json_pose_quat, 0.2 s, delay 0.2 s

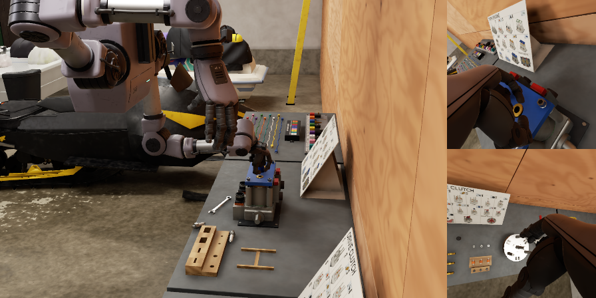R 377 -456 1452, -40 23 -89, 71 -54 -46, 96, tips 15 -12 123, 26 105 124, 5 106 125, -16 106 122, -40 102 103. L 409 372 1007, 0 0 -100, -41 -91 0, 10, tips 15 -29 108, 22 -64 110, 5 -43 74, -11 -40 66, -27 -38 59. Base. Camera 575 -1444 1753, -16 93 -33, 99 16 -2
{"right": {"position": [0.377, -0.456, 1.452], "rotation": [0.199, -0.867, -0.438, 0.129], "gripper": 0.096, "thumb": [0.015, -0.012, 0.123], "index": [0.026, 0.105, 0.124], "middle": [0.005, 0.106, 0.125], "ring": [-0.016, 0.106, 0.122], "little": [-0.040, 0.102, 0.103]}, "left": {"position": [0.409, 0.372, 1.007], "rotation": [0.002, 0.978, -0.210, 0.002], "gripper": 0.010, "thumb": [0.015, -0.029, 0.108], "index": [0.022, -0.064, 0.110], "middle": [0.005, -0.043, 0.074], "ring": [-0.011, -0.040, 0.066], "little": [-0.027, -0.038, 0.059]}, "base": [0.000, 0.000, 0.000]}

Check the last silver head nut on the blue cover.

{"left": {"position": [0.383, 0.371, 1.007], "rotation": [-0.001, 0.999, -0.047, 0.000], "thumb": [0.015, -0.028, 0.108], "index": [0.023, -0.065, 0.110]}}
